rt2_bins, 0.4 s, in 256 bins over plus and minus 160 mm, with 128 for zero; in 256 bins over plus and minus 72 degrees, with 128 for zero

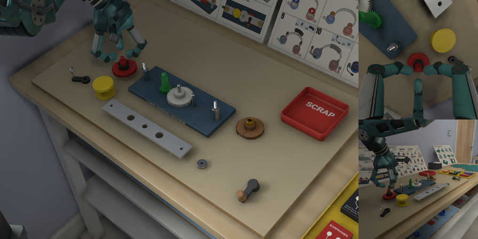R 525 -103 73, 0 -1 -100, 24 97 -1, 25, tips 0 -21 136, 18 11 137, -18 10 136. Base. Camera -441 -454 894, 67 16 -72, 13 -99 -9

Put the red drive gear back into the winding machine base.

0 129 128 108 128 128 127 211 128 128 128 128 128 128 128 128 128 128 128 128
